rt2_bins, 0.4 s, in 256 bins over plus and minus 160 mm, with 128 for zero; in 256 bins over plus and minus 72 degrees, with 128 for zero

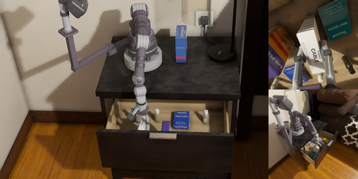R 221 -187 120, -1 0 -100, -80 -60 0, 25. Camera 1364 -988 1397, -66 44 -61, 61 79 -8

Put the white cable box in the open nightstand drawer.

0 128 128 128 127 127 128 110
